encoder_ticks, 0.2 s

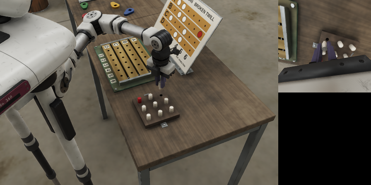R joints -14 97 80 116 79 96 86, 546 -300 944, 0 0 -100, -15 -99 0, 16. Torso joints 594. Base. Camera -183 -671 1722, 58 39 -71, 51 -86 -5
1884,3149,2956,3372,2947,3142,3021,16,594,0,0,2048

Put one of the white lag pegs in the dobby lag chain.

1832,3156,2932,3362,2932,3163,3078,0,594,0,0,2048
